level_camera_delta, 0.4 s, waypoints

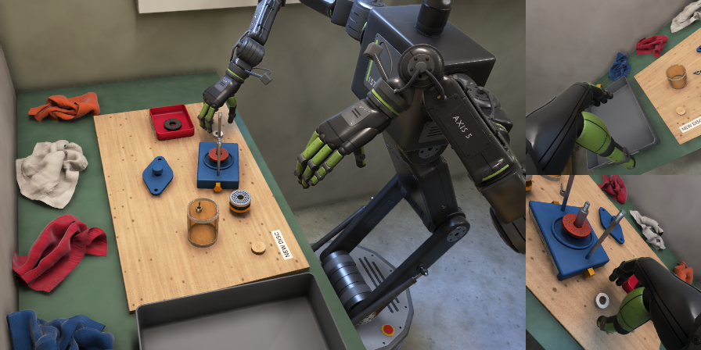R -49 863 1161, -1 100 -2, -79 -2 -61, 62, tips 14 8 124, 24 85 125, 6 85 125, -10 40 66, -21 39 59. L 169 554 643, 0 100 0, 94 0 34, 96, tips 15 12 123, 21 -106 124, 4 -106 125, -13 -107 122, -28 -104 102. Base. Camera 926, 6 67 74, 100 -9 0

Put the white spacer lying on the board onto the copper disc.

R499507500500500500478t501512500i500488500m500488500l500500500 L500500500 B500500500
